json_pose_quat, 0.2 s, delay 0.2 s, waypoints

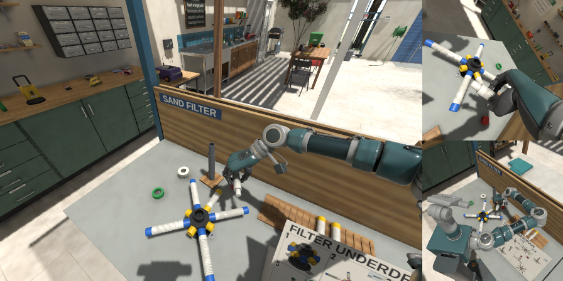R 518 -165 199, 6 0 -100, 11 99 0, 22, tips 15 29 124, 23 66 125, 6 65 125, -10 42 57, -22 41 51. Base. Camera 139 -18 688, 79 -11 -61, -14 -99 0
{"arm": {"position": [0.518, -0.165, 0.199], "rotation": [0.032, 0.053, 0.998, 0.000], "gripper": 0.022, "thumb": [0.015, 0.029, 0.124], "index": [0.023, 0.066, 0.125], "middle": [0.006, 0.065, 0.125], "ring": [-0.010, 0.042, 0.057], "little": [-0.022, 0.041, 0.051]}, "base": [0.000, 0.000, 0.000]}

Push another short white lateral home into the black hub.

{"arm": {"position": [0.526, -0.035, 0.189], "rotation": [0.058, -0.191, 0.980, 0.017], "gripper": 0.007, "thumb": [0.017, 0.055, 0.114], "index": [0.022, 0.053, 0.121], "middle": [0.005, 0.051, 0.120], "ring": [-0.011, 0.042, 0.056], "little": [-0.021, 0.041, 0.051]}}
